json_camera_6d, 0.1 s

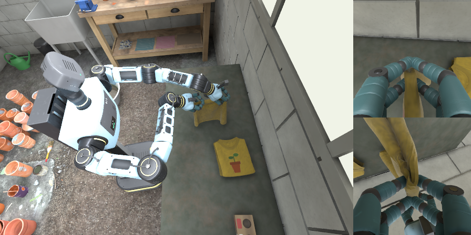R 125 -79 911, 75 -2 66, -14 -98 13, 2, tips 18 -10 129, 19 9 130, -19 4 128, -19 -5 128. L 259 -105 907, 73 22 65, 12 90 -43, 0, tips 18 4 131, 19 -5 132, -19 -10 130, -19 7 129. Base. Camera 1805, -11 -50 -86
{"right": {"position": [0.125, -0.079, 0.911], "rotation": [-0.648, 0.191, 0.737, -0.142, -0.981, 0.129], "gripper": 0.002, "thumb": [0.018, -0.010, 0.129], "index": [0.019, 0.009, 0.130], "middle": [-0.019, 0.004, 0.128], "ring": [-0.019, -0.005, 0.128]}, "left": {"position": [0.259, -0.105, 0.907], "rotation": [0.673, -0.389, -0.630, 0.116, 0.896, -0.429], "gripper": 0.000, "thumb": [0.018, 0.004, 0.131], "index": [0.019, -0.005, 0.132], "middle": [-0.019, -0.010, 0.130], "ring": [-0.019, 0.007, 0.129]}, "base": [0.000, 0.000, 0.000]}

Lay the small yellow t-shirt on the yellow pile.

{"right": {"position": [0.139, -0.078, 0.909], "rotation": [-0.648, 0.182, 0.739, -0.154, -0.982, 0.107], "gripper": 0.000, "thumb": [0.018, 0.016, 0.114], "index": [0.019, -0.028, 0.102], "middle": [-0.019, -0.028, 0.103], "ring": [-0.019, 0.027, 0.103]}, "left": {"position": [0.274, -0.106, 0.905], "rotation": [0.668, -0.394, -0.631, 0.128, 0.897, -0.423], "gripper": 0.000, "thumb": [0.018, -0.024, 0.111], "index": [0.019, 0.038, 0.094], "middle": [-0.019, 0.028, 0.101], "ring": [-0.019, -0.029, 0.101]}, "base": [0.000, 0.000, 0.000]}
